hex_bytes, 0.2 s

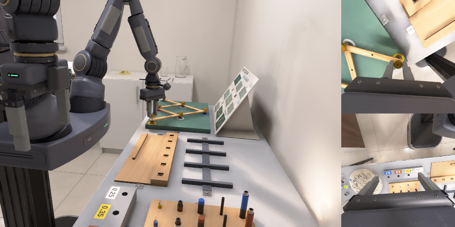R -218 174 413, 0 100 0, 14 0 99, 110. L -71 362 1082, 0 100 0, -73 0 -69, 24. Base. Camera 430, 1 31 95, 100 -4 0

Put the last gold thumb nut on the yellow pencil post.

8008008008008008000007F97FD832800800800FFF800800800
